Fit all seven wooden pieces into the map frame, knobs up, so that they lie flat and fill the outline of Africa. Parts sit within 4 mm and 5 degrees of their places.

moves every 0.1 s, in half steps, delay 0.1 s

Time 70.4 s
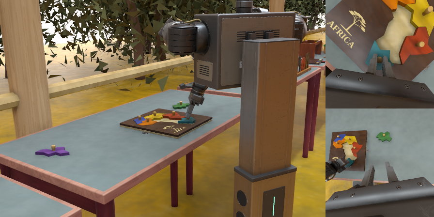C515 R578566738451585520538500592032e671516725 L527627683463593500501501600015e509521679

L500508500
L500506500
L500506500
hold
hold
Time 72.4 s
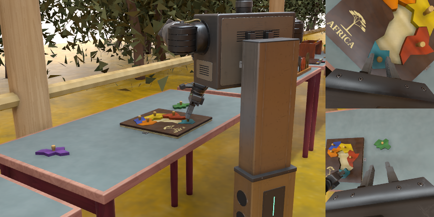C515 R560574754451585521540500592032e656518730 L527626683463593500501500600032e509521679

R420544563 L434452513
R417548560 L405468518
R416552558503502500500 L389486521e412468478
R417558553501504502500 L385492519
R421568542 L386492510
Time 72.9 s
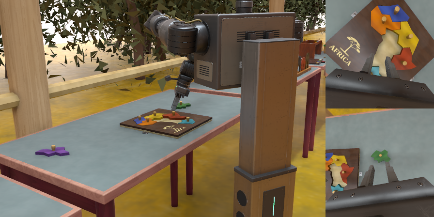C515 R540587769451584522541500591032e633525732 L506617687463593500501500600032e493510676

R428576528501504502500 L387486502
R441590516 L387482492
R456598509 L386478488501496504500e424472458
R472602507502502503500 L385476483501490512500
R485592504 L392474478499486518500
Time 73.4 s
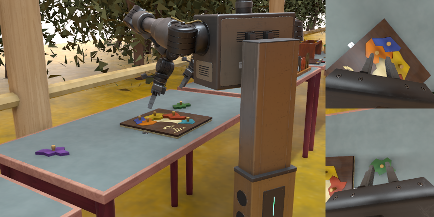C515 R525608775451584523543500590032e612536728 L477613687462592500499500600032e471505666

R496574501501502502500 L397472476498484520500
R500550500 L407472476499484518500
R500524500 L430478479500486516500e483486485
L452484484500492510500e494488492
L477492493499496506500
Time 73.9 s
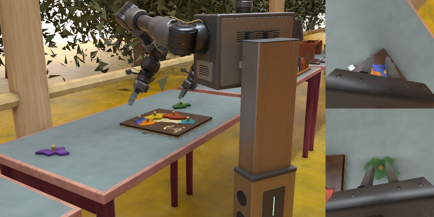C515 R523622776451584524544500590032e606546725 L454607681449586493487500599032e462501659

L493496498
hold
hold
hold
R500508497
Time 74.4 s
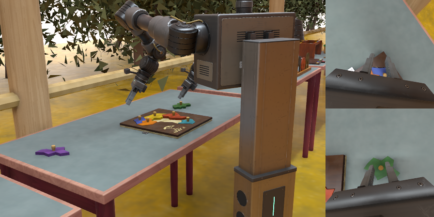C515 R523622776450583524544500590032e606546725 L452606681448585492486500599032e462500659

R502518499
R503532500
R501536502
R500534500
R500524500
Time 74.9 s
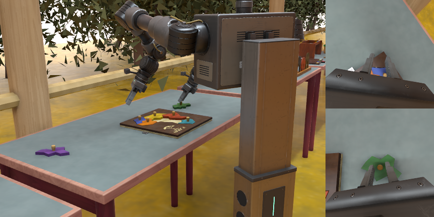C515 R524628776450583524544500590032e605549723 L452606680448585492486500599032e462500659

R500512500
hold
hold
R503498500500502500468
hold
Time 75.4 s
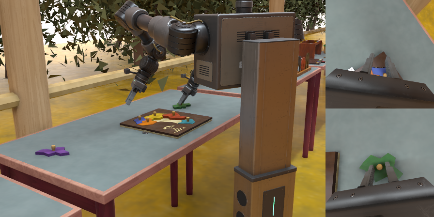C515 R524631775451583524544500590032e603551722 L452606680448585492486500599032e462500659

R500500500
hold
hold
hold
R500488500
R500472500
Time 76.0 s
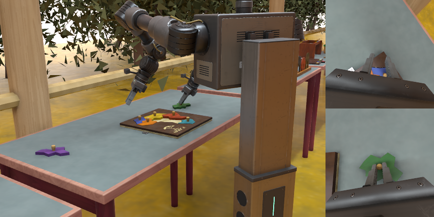C515 R524631776451583525545500589016e604551722 L452606680448585492486500599032e462500659

R501448494
R502434483
R502428458500504500500
R501436430500510500500
R504460408500514500500
